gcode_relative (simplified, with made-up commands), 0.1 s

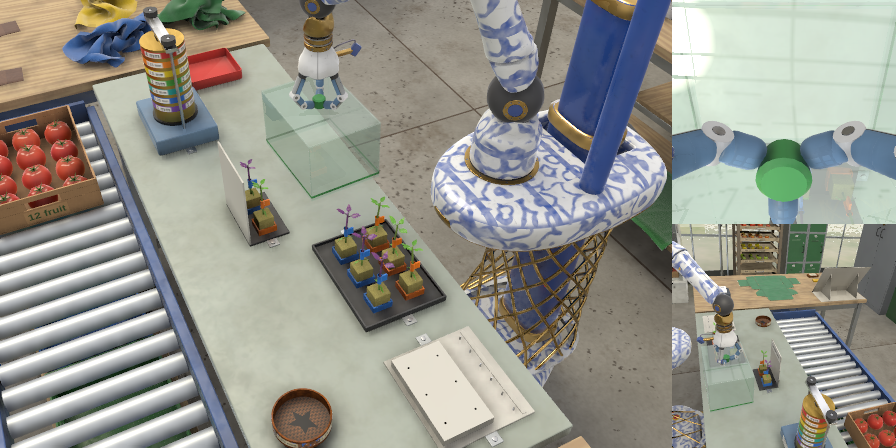R 369 -272 207, 0 0 -100, 46 89 0, 24, tips 0 -20 132, 17 9 132, -17 9 132. Base. Camera 909 907 1105, -32 -64 -70, -90 44 0

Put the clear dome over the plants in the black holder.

G91 G1 X1.1 Y13.0 Z16.8 A0.0 B0.0 C0.0 S8.8
